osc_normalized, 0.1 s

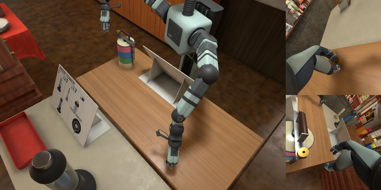R 463 -300 282, 0 1 -100, 57 82 1, 41, tips 13 13 105, 20 66 105, 5 66 105, -8 34 55. L 500 590 19, 2 -1 -100, -52 -86 0, 16, tips 13 -24 104, 20 -53 105, 5 -52 105, -9 -34 51. Base. Camera 797 819 979, -31 -55 -77, -89 46 2

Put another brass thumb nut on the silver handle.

[0.000, 0.000, 0.000, 0.000, 0.000, 0.000, -0.01, 0.000, 0.000, 0.000, 0.000, 0.000, 0.000, 0.000, 0.000, 0.000, 0.000, 0.000, 0.000, -0.001, -0.001, 0.057, 0.000, 0.000, 0.000, 0.96, 0.000, 0.000, 0.000, 0.000, 0.000, 0.000, 0.000, 0.000, 0.000, 0.000, 0.000, 0.000, 0.000, 0.000, 0.000]
